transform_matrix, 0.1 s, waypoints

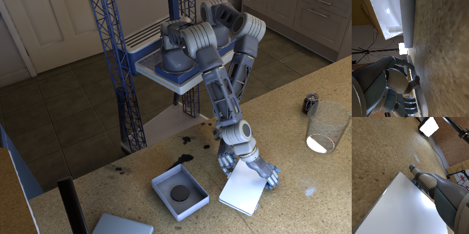R 809 -358 0, -4 -1 -100, 99 14 -4, 0, tips 54 80 67, 19 67 88, 4 71 93, -10 68 88. L 721 -396 24, 71 -9 -70, -12 96 -25, 11, tips 19 -29 97, 20 -68 107, 6 -37 62, -8 -28 56. Camera 1105 -976 909, -56 49 -67, 71 70 -8
right matrix: -0.143 0.989 -0.040 0.809 0.990 0.143 -0.008 -0.358 -0.002 -0.041 -0.999 0.000; gripper: 0.000; thumb: 0.054 0.080 0.067; index: 0.019 0.067 0.088; middle: 0.004 0.071 0.093; ring: -0.010 0.068 0.088
left matrix: -0.694 -0.116 0.710 0.721 -0.256 0.962 -0.093 -0.396 -0.673 -0.246 -0.698 0.024; gripper: 0.011; thumb: 0.019 -0.029 0.097; index: 0.020 -0.068 0.107; middle: 0.006 -0.037 0.062; ring: -0.008 -0.028 0.056

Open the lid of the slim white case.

right matrix: -0.122 0.991 -0.052 0.799 0.993 0.121 -0.007 -0.363 -0.001 -0.053 -0.999 -0.009; thumb: 0.056 0.079 0.067; index: 0.019 0.065 0.088; middle: 0.003 0.071 0.095; ring: -0.010 0.045 0.079
left matrix: -0.677 -0.130 0.724 0.737 -0.274 0.958 -0.084 -0.389 -0.683 -0.256 -0.685 0.024; gripper: 0.027; thumb: 0.011 -0.007 0.103; index: 0.016 -0.066 0.107; ring: -0.008 -0.028 0.057
